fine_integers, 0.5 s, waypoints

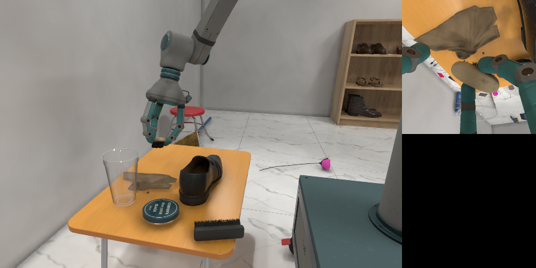R 692 -77 440, 13 29 -95, -60 79 16, 59, tips 0 -67 179, 23 12 180, -22 11 179. Camera 377 665 705, 22 -93 -30, -97 -24 1
69222,-7662,43977,-8961,27658,3490,5850,0,-6697,17908,2267,1151,18042,-2204,1128,17905

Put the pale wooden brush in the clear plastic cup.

71098,-949,47408,-802,28884,6235,4374,0,-6704,17904,1025,1000,17542,-903,1054,17382
